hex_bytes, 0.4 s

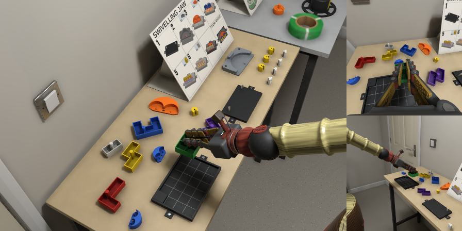R 11 869 658, -64 58 50, 61 -1 79, 11. Base. Camera 1014, -4 75 65, 100 5 0

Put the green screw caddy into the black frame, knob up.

63C3737047FC80C7F7FFF800800800
